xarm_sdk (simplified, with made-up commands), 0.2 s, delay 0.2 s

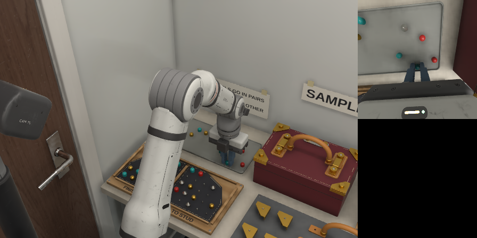R 563 15 818, 0 0 -100, -4 -100 0, 13. Camera -344 -394 1849, 64 41 -65, 50 -86 -5
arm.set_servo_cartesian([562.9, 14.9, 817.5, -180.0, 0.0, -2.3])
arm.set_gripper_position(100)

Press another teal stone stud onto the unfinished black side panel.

arm.set_servo_cartesian([551.6, 14.1, 843.5, -180.0, -0.1, -2.3])
arm.set_gripper_position(0)
